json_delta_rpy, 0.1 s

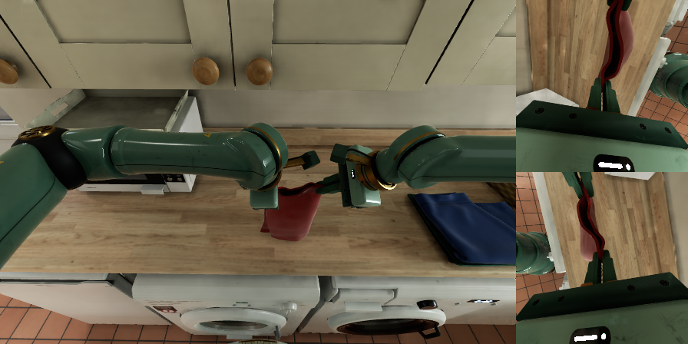R 415 -146 1206, 40 44 -80, 90 -1 44, 5. L 412 -27 1200, 43 -15 -89, -90 1 -44, 5. Base. Head 0 46. Camera 99 0 1582, 70 0 -72, 0 -100 0

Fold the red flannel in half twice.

{"right": {"position": {"x": 7.9, "y": 4.8, "z": 0.1}, "grip": 0.00}, "left": {"position": {"x": 8.3, "y": 5.0, "z": 0.1}, "grip": 0.00}}
